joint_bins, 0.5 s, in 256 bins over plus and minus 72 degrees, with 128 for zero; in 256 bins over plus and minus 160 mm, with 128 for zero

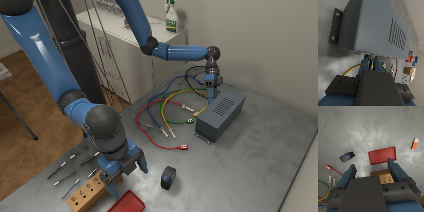R joints 11 31 94 0 -112 -6, 618 -316 989, 22 -4 -98, -7 -100 2, 94. L joints 20 13 84 43 -83 -13, 589 236 852, 43 -57 -70, -4 -79 62, 17. Torso joints 685. Base. Camera 868 -449 1553, -47 52 -71, 77 63 -5

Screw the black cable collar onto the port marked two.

128 128 128 128 128 128 255 95 120 150 45 136 142 36 128 128 128 128
